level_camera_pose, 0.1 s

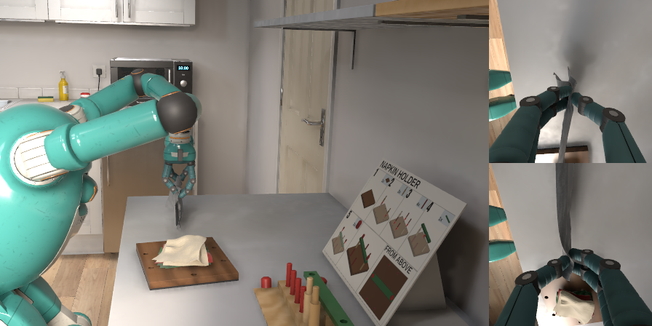R -173 432 1522, 0 100 0, 99 0 14, 0, tips 0 -9 145, 12 5 147, -12 4 146. L -197 433 1711, 0 100 1, 99 0 15, 0, tips 0 8 145, 12 -6 146, -12 -10 146. Base. Camera 559, 1 22 98, 100 -3 0
R457608631500600500599500514000t500500500i500500500m500500500 L451608678500600501599500515000t500500500i500500500m500500500 B500500500

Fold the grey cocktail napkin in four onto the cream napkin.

R456609630500600500599500515000t500514493i500488494m500490495 L450609678500600500599500515000t500486493i500510496m500511496
